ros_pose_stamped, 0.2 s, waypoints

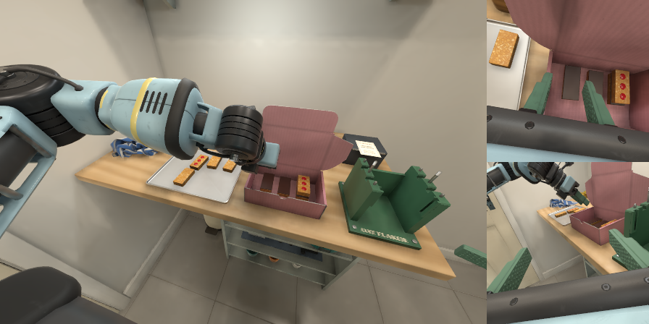R 362 -242 144, 41 91 -7, 91 -41 1, 110. L 580 80 108, 63 -9 -77, -7 -100 6, 43. Base. Head 17 39. Camera 226 25 402, 74 22 -63, 29 -96 0
right_pose: {position: {x: 0.3618, y: -0.2425, z: 0.1435}, orientation: {x: -0.611, y: -0.401, z: -0.576, w: 0.366}}
right_gripper: {position: 0.1100}
left_pose: {position: {x: 0.5800, y: 0.0804, z: 0.1078}, orientation: {x: 0.941, y: -0.025, z: 0.335, w: 0.038}}
left_gripper: {position: 0.0434}
base: {forward: 0.0000, left: 0.0000, turn_left: 0.000}
head: {pan: 0.294, tilt: 0.686}

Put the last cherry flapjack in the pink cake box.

right_pose: {position: {x: 0.3619, y: -0.2421, z: 0.1433}, orientation: {x: -0.611, y: -0.401, z: -0.575, w: 0.366}}
left_pose: {position: {x: 0.5825, y: 0.1806, z: 0.1011}, orientation: {x: 0.942, y: -0.027, z: 0.333, w: 0.038}}
base: {forward: -0.0003, left: 0.0000, turn_left: 0.000}
